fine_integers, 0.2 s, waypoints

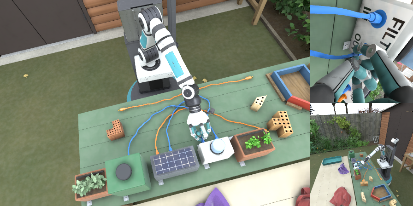R 711 181 63, 78 9 -62, 56 -53 64, 32, tips 0 30 96, 2 -16 144, 16 22 108, -15 -4 143, 16 4 113. Base. Camera 987 -10 1028, -48 -1 -88, 16 98 -10
71147,18113,6266,22022,12772,11337,3198,0,2984,9575,182,-1635,14399,1599,2180,10847,-1458,-390,14336,1594,426,11293,0,0,0

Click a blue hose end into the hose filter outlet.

72000,18183,6495,21936,12728,11502,1688,0,2762,10048,-245,16,14039,1636,2238,10873,346,-387,13814,1863,597,10700,3,1,0
